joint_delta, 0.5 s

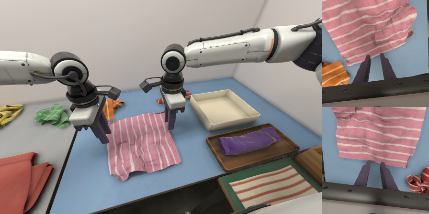R joints 112 33 -110 104 106 -79 -23, 442 -135 71, 0 0 -100, 100 -2 0, 30. L joints 117 27 -116 101 -69 74 -33, 445 110 70, 0 0 -100, -99 14 0, 30. Torso joints 223. Base. Head -15 42. Camera 151 -22 439, 72 -19 -67, -26 -97 0

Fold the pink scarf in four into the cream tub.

R537545484703485539647500 L534523501678479459589500 B500500500 E500500
